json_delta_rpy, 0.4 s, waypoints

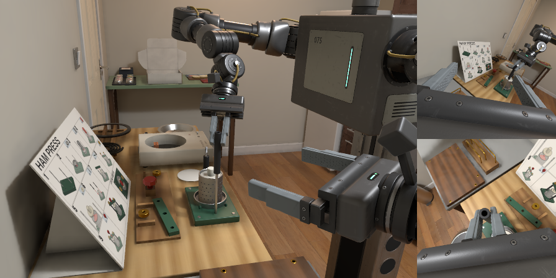R 448 15 1074, 32 58 -75, 88 -48 0, 17. L 496 419 1179, 45 -89 -7, -89 -45 9, 110. Camera 716 763 1364, -29 -89 -34, -95 30 2

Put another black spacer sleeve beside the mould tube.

{"right": {"position": {"x": 0.5, "y": -0.7, "z": -82.2}, "rotation": {"roll": 0.1, "pitch": 0.0, "yaw": 0.0}, "grip": 0.09}, "left": {"position": {"x": 0.6, "y": -0.5, "z": 0.0}}}
